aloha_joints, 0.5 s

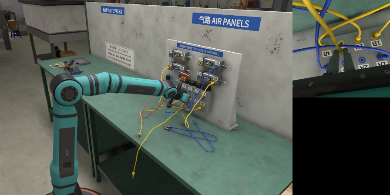R joints -14 2 104 20 19 -24, 828 218 996, 77 31 -56, -37 93 0, 12. Base. Camera 214 -944 1597, 25 88 -41, 96 -28 0
[-0.246, 0.043, 1.809, 0.350, 0.328, -0.411, 0.11, 0.000, 0.000, 0.000]

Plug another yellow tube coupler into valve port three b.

[-0.246, 0.044, 1.809, 0.350, 0.328, -0.411, 0.00, 0.000, 0.000, 0.000]
